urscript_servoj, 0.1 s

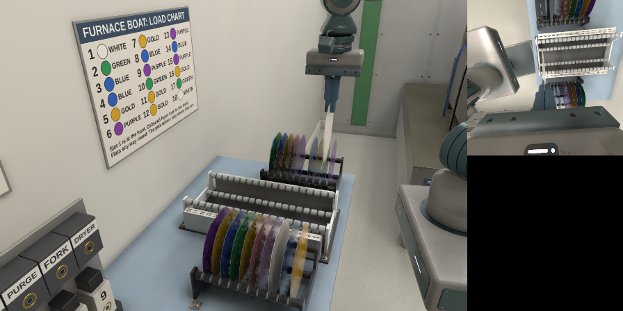R joints -32 -13 -28 118 -6 73 105, 368 -10 323, 1 0 -100, 99 -16 1, 0. Torso joints 531. Base. Camera 404 749 572, 22 -87 -44, -97 -22 -5
servoj([-0.5585, -0.2319, -0.4925, 2.0637, -0.1119, 1.2794, 1.8393])
rq_move(255)
set_torso([0.531])
set_base([0.000, 0.000, 0.0000])

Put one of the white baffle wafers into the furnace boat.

servoj([-0.5694, -0.1795, -0.4575, 2.1682, -0.0826, 1.1389, 1.8836])
rq_move(254)
set_base([0.000, 0.000, -0.0004])
